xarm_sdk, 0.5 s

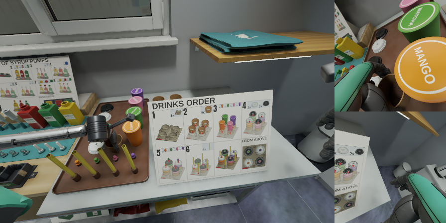R 426 -284 235, 0 0 -100, 89 -46 0, 96, tips 15 -12 123, 21 106 124, 4 106 125, -13 107 122, -28 104 102. L 400 358 38, 0 0 -100, -65 -76 0, 69, tips 15 -4 124, 24 -89 125, 6 -88 126, -10 -40 66, -22 -39 59. Base. Camera 152 24 482, 73 23 -64, 27 -96 -4
right.set_servo_cartesian([426.0, -284.1, 234.9, 180.0, 0.1, 62.9])
right.set_gripper_position(850)
right.move_thumb(15.0, -12.0, 123.1)
right.move_index(21.1, 105.6, 124.2)
right.move_middle(4.0, 106.3, 125.3)
right.move_ring(-12.5, 106.7, 121.6)
right.move_little(-28.1, 104.4, 102.2)
left.set_servo_cartesian([399.5, 358.3, 38.1, -179.7, -0.1, -40.2])
left.set_gripper_position(612)
left.move_thumb(14.8, -4.5, 124.4)
left.move_index(23.9, -89.4, 125.5)
left.move_middle(5.8, -87.8, 125.5)
left.move_ring(-9.8, -40.2, 65.6)
left.move_little(-21.8, -39.5, 59.1)
base.move(0.0, 0.0, 0.0)

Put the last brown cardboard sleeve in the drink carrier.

left.set_servo_cartesian([400.9, 357.5, 82.7, -179.7, -0.1, -40.2])
left.set_gripper_position(570)
left.move_thumb(14.8, -7.5, 124.4)
left.move_index(23.9, -87.0, 125.5)
left.move_middle(5.8, -85.6, 125.5)
left.move_ring(-9.8, -41.2, 62.7)
left.move_little(-20.6, -39.5, 56.9)
base.move(0.1, -0.1, 0.0)
